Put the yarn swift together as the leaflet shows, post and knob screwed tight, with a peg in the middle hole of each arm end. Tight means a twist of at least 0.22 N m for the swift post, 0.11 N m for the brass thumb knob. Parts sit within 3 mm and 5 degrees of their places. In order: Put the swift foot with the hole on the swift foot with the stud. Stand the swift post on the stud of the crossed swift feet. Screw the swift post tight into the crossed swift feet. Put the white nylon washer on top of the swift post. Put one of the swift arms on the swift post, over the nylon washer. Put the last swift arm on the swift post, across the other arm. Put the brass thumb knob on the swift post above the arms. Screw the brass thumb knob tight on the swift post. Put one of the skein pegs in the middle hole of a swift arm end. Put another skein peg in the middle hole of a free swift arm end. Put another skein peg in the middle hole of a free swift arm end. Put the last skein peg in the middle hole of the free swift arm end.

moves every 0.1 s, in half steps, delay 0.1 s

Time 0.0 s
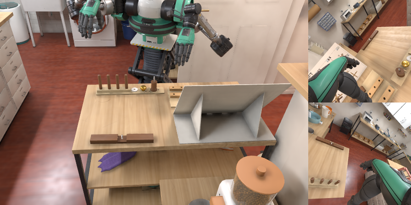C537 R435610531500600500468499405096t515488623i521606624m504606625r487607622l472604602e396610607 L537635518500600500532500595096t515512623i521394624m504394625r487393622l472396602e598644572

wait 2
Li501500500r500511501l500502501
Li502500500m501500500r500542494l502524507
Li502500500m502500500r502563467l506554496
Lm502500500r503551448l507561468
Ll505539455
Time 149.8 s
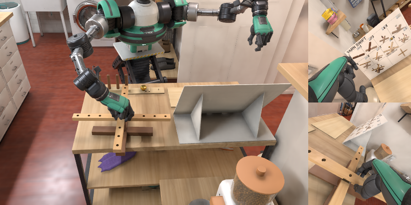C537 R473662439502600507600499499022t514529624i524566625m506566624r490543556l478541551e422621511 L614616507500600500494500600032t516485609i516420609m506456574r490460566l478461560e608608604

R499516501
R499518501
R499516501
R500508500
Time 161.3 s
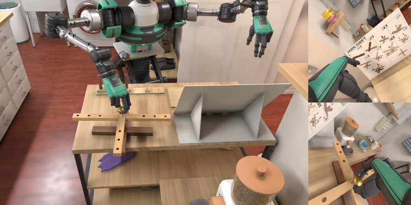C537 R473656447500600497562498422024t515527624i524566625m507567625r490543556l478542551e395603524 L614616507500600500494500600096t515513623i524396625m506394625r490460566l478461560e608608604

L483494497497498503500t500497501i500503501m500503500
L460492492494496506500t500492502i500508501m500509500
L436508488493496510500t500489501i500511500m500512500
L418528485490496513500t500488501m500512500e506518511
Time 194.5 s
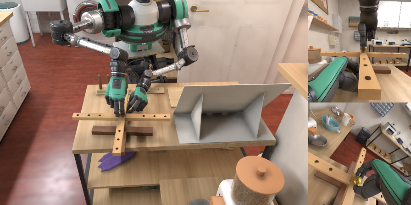C537 R473660447501600501474501403024t515527624i524566626m506566625r491540558l479540552e406608517 L476682472446563444466544583004t516463624i524443626m506443625r490460566l478461560e555665578

R504498496499608504500r499501499l500501499
R504498496500608503500t502508498i499495498e604496467
R503498497500606503500t503508498m500496498r499502499
R503498497500596503500t504509498
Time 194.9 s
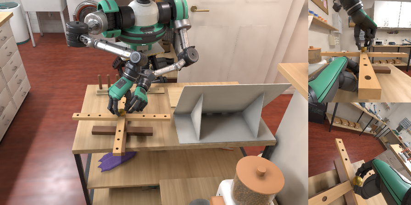C537 R473660446501600500418501443025t514526624i524566625m506566625r490541557l478541551e421607511 L476682472446563444466544583004t516462624i524443626m506443625r490460566l478461560e555665578

R504498499501558501500t504512498i499494499m500494498
R504498499501520501500t504516496i498491498m500492497 Lt492513501
R501498499t504517495i498489497m500490496
Rt504515496m500490497
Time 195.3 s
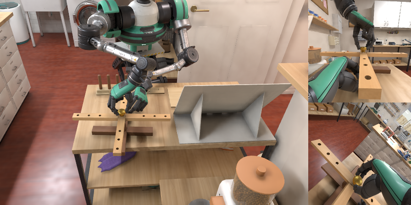C537 R473660446500600500403500475024t514527624i524566626m506567625r490542556l478541551e433609509 L476682472446563444466544583004t516463624i524443626m506443625r490460566l478461560e555665578

Rt503510498i499493498m500494498
R501498499500496500500t500503500i500498500m500499500
R501498499500482500500t500499500i500501500m500501500
R503498497500444500500i500502500m500502500e451486508
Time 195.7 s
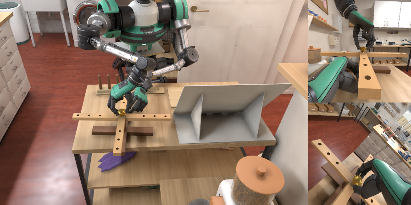C537 R473660446500600500404500473025t515526625i524567626m505567626r490542556l478541551e433609509 L476682472446563444466544583005t516463623i524443626m506443625r490460566l478461560e555665578

R501500499500410500500t500498500i500502500m500502500 Lt492512502
R499500501501394499500t500498500i500503500m500502500
R497500503501392499500t500494500i500507500m500506500r500499502l500499501e400498532
R499500501501392499500t500494500l500499503
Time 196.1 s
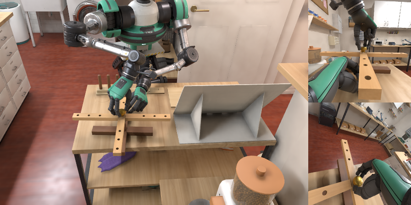C537 R473660446500600500442500419031t515524624i524570626m505570626r490542556l478541551e418607512 L476682472446563444466544583005t516463623i524443626m506443625r490460566l478461560e555665578

R499500501501392499500m501504500r500498506
R499502501500392497500r500499504l501499505 Lt493511503
R497502500500392497500m501500499e440512537
R496500499500400497500r500500502l500500503
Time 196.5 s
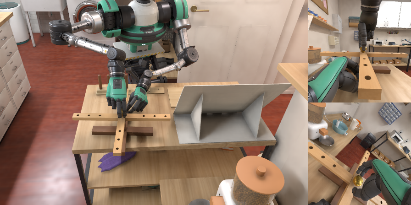C537 R473660447499600500519501402041t515519624i524575626m506575626r490540562l478540556e400609520 L476682472446563444466544583004t516463624i524443626m506443625r490460566l478461560e555665578

R497498497501406496500r500500502l500500502
R497500497503408497500r500500502
R496500496501410499500r500500502l501500501
R499500496500408497500r500500502l501500501
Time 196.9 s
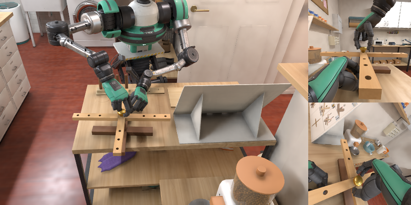C537 R472660448499600500579501438041t515519624i524575626m507575625r490540564l478540558e396611523 L476682472446563444466544583004t516462625i524443626m506443625r490460566l478461560e555665578

R499502496501402496500r500500502e552508469 Lt492513501
R499502496503400497500l500499501
R500500497501402499500
R500504500501408499500
